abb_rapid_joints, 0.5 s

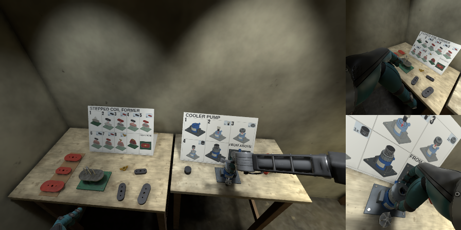R joints 85 93 -120 109 -147 59 -76, 398 -582 87, 0 0 -100, 51 -86 0, 45, tips 16 15 124, 23 76 125, 6 73 125, -10 44 55. L joints 27 25 -38 139 12 -94 87, 460 39 330, 26 -57 -78, -93 -36 -4, 96, tips 15 12 123, 21 -106 124, 4 -106 125, -13 -107 122. Torso joints 423. Base. Camera 228 -53 800, 62 -48 -62, -61 -79 0
T_ROB_R: MoveAbsJ [84.7,92.6,-120.0,109.5,-147.1,58.6,-75.8], vmax, fine, tool0;
T_ROB_R: g_MoveTo 44.9;
T_ROB_R: Set_thumb [15.9,14.5,124.3];
T_ROB_R: Set_index [23.5,75.7,125.3];
T_ROB_R: Set_middle [6.0,73.2,124.8];
T_ROB_R: Set_ring [-9.8,43.7,55.4];
T_ROB_L: MoveAbsJ [27.0,24.8,-37.8,138.5,12.3,-94.0,87.0], vmax, fine, tool0;
T_ROB_L: g_MoveTo 96.0;
T_ROB_L: Set_thumb [15.0,12.0,123.1];
T_ROB_L: Set_index [21.1,-105.6,124.2];
T_ROB_L: Set_middle [4.0,-106.2,125.3];
T_ROB_L: Set_ring [-12.6,-106.9,121.5];
Set_torso [423.3];
Set_base [0.0,0.0,0.0];

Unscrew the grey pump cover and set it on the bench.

T_ROB_R: MoveAbsJ [85.7,84.4,-114.5,105.9,-131.9,82.0,-52.9], vmax, fine, tool0;
T_ROB_R: g_MoveTo 30.0;
T_ROB_R: Set_thumb [20.8,52.3,113.3];
T_ROB_R: Set_index [21.4,57.9,121.4];
T_ROB_R: Set_middle [6.0,59.5,120.3];
T_ROB_R: Set_ring [-9.8,43.7,55.3];
T_ROB_L: MoveAbsJ [27.1,24.8,-37.8,138.4,12.3,-93.9,87.0], vmax, fine, tool0;
